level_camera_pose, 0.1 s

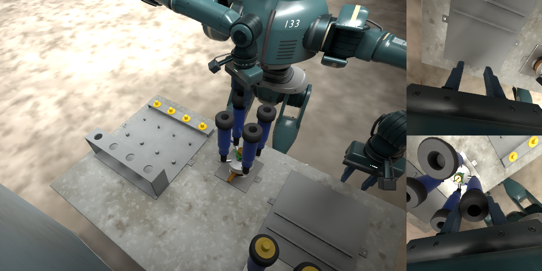R 90 491 553, 1 100 1, -51 0 86, 47. L 376 587 309, -1 100 -1, -86 0 51, 40. Base. Camera 1537, -4 77 64, 100 5 0
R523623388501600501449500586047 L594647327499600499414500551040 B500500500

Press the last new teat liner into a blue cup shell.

R523627388501600501449500586037
